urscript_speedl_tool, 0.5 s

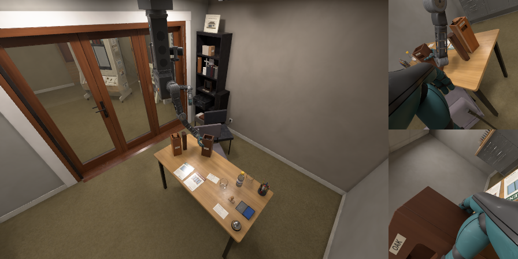R 145 1266 1367, 85 -3 -52, -52 -1 -85, 92, tips 15 -4 125, 20 109 122, 3 98 126, -14 101 122. L -63 1095 2024, 0 100 -1, -6 1 100, 78, tips 15 -1 124, 21 -93 125, 4 -93 125, -12 -94 122. Base. Camera 1465, 0 62 79, 100 -1 0

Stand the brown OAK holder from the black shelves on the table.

speedl(in_tool([-0.002, 0.002, 0.000, 0.00, 0.00, 0.00]), a=5) # right
rq_move(0) # right
set_thumb([-0.004, -0.100, -0.020]) # right
set_index([0.001, 0.062, -0.034]) # right
set_middle([-0.001, 0.072, -0.019]) # right
set_ring([0.002, 0.047, -0.019]) # right
speedl(in_tool([0.000, 0.000, 0.000, 0.00, 0.00, 0.00]), a=5) # left
rq_move(48) # left
set_thumb([0.000, 0.000, 0.000]) # left
set_index([0.000, 0.000, 0.000]) # left
set_middle([0.000, 0.000, 0.000]) # left
set_ring([0.000, 0.000, 0.000]) # left
set_base([0.000, 0.000, 0.000])
